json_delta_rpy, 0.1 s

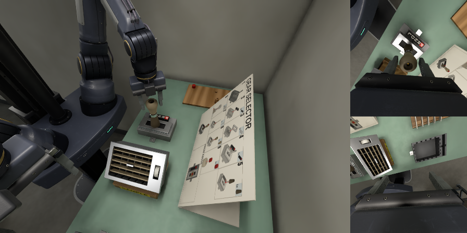R 380 -220 284, 0 0 -100, 0 -100 0, 110. L 353 161 173, 1 0 -100, 72 69 0, 56. Base. Camera 632 -181 592, -31 58 -75, 89 45 -2

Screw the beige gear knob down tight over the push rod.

{"left": {"rotation": {"roll": 0.0, "pitch": 0.1, "yaw": -0.3}, "grip": 0.14}}
